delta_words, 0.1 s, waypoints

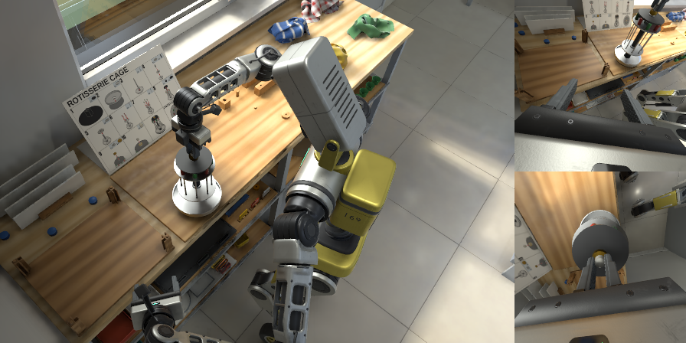R -125 999 778, 0 100 -1, 77 0 -64, 17. L -182 1025 374, -22 57 79, 96 0 26, 80. Base. Camera 1276, 5 81 58, 100 -7 0

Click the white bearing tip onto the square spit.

R right 1 tipaway 0 close 16 L right 1 up 1 tipaway 0 B500500500
